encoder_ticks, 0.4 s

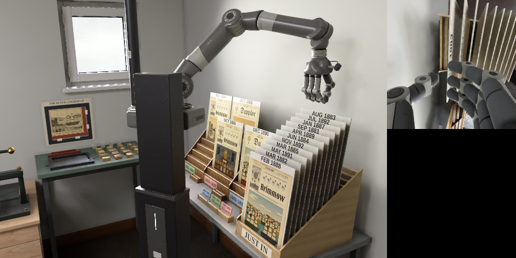R joints 40 41 -57 80 12 90 86, 240 -598 603, 8 -3 -100, -85 52 -8, 17, tips 0 -39 176, 30 2 173, 0 2 172, -30 2 172. Torso joints 991. Base. Camera -1248 -909 820, 82 52 -23, 53 -85 -3
2501,2513,1404,2958,2186,3076,3028,17,0,-39,176,30,2,173,0,2,172,-30,2,172,991,0,0,2048

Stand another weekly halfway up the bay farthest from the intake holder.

2533,2562,1424,2965,2245,3013,3019,18,0,-39,176,30,3,173,0,2,172,-30,2,172,991,0,0,2048
